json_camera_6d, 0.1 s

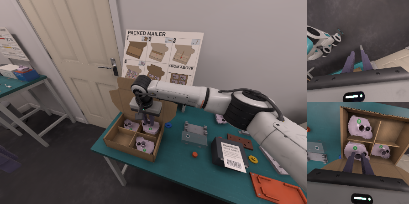R -22 108 576, 7 63 77, -95 -20 24, 25. L -398 170 305, 1 77 64, -81 -37 45, 25. Base. Head 0 39. Camera 562, 0 -77 -64
{"right": {"position": [-0.022, 0.108, 0.576], "rotation": [-0.306, 0.751, -0.586, -0.950, -0.197, 0.243], "gripper": 0.025}, "left": {"position": [-0.398, 0.170, 0.305], "rotation": [-0.582, 0.519, -0.626, -0.813, -0.366, 0.453], "gripper": 0.025}, "base": [0.000, 0.000, 0.000], "head": [0.008, 0.689]}

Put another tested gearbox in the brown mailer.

{"right": {"position": [-0.022, 0.134, 0.597], "rotation": [-0.306, 0.751, -0.584, -0.950, -0.199, 0.242], "gripper": 0.000}, "left": {"position": [-0.398, 0.170, 0.305], "rotation": [-0.582, 0.519, -0.625, -0.813, -0.366, 0.453], "gripper": 0.025}, "base": [0.000, 0.000, 0.000], "head": [0.008, 0.689]}
